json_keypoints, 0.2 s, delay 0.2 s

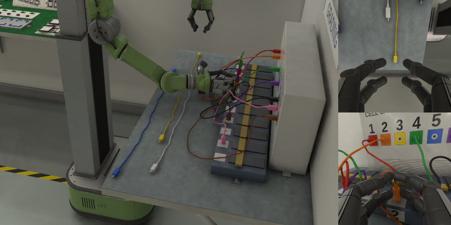R 557 -130 73, 96 30 -1, 30 -95 -2, 0, tips 19 -9 143, 18 5 142, -18 17 145, -18 -11 142. L 370 187 152, 0 1 -100, -100 2 0, 28, tips 18 22 146, 18 -23 147, -18 -21 146, -18 21 146. Base. Camera 617 -1504 816, -18 81 -55, 97 23 2
{"right": {"points": [442.4, -165.9, 74.4, 554.0, -120.8, 73.3, 559.9, -139.9, 73.0], "thumb": [18.6, -9.3, 143.2], "index": [18.4, 5.3, 141.5], "middle": [-18.4, 17.0, 145.1], "ring": [-18.4, -11.1, 142.2]}, "left": {"points": [370.1, 185.3, 271.7, 345.9, 187.0, 151.7, 394.1, 186.2, 151.6], "thumb": [18.1, 21.6, 146.5], "index": [18.4, -22.6, 146.8], "middle": [-18.4, -21.3, 146.2], "ring": [-18.4, 21.4, 146.5]}, "base": [0.0, 0.0, 0.000]}

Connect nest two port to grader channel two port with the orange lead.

{"right": {"points": [409.6, -173.4, 89.4, 515.9, -111.1, 88.6, 532.4, -164.3, 87.5], "thumb": [18.6, -25.5, 146.5], "index": [18.4, 26.4, 146.7], "middle": [-18.4, 27.1, 146.9], "ring": [-18.4, -27.4, 146.9]}, "left": {"points": [369.3, 187.0, 271.7, 345.1, 188.6, 151.7, 393.2, 187.8, 151.6], "thumb": [18.1, 22.1, 146.5], "index": [18.4, -22.4, 146.8], "middle": [-18.4, -21.1, 146.3], "ring": [-18.4, 21.3, 146.5]}, "base": [-0.2, 0.2, 0.000]}
